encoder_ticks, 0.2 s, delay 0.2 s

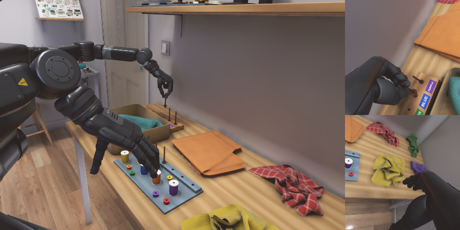R joints 115 81 -98 126 75 -74 48, 421 -326 271, 0 0 -100, 100 0 0, 96, tips 15 -12 123, 21 106 124, 4 106 125, -13 107 122, -28 104 102. L joints 96 64 -95 81 83 -51 14, 587 413 188, 0 0 -100, -99 11 0, 0, tips 15 -41 124, 24 -54 126, 6 -49 125, -10 -41 65, -22 -39 58. Torso joints 270. Base. Camera 456 -741 559, 14 91 -38, 99 -14 3
3362,2964,939,3482,2896,1209,2594,96,15,-12,123,21,106,124,4,106,125,-13,107,122,-28,104,102,3143,2775,966,2970,2998,1464,2207,0,15,-41,124,24,-54,126,6,-49,125,-10,-41,65,-22,-39,58,270,0,0,2048

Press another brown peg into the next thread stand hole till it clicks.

3361,2964,938,3482,2895,1209,2594,96,15,-12,123,21,106,124,4,106,125,-13,107,122,-28,104,102,3064,2784,1006,2807,3117,1507,1984,0,15,-43,124,23,-53,125,6,-48,125,-10,-41,65,-21,-39,58,270,0,0,2048
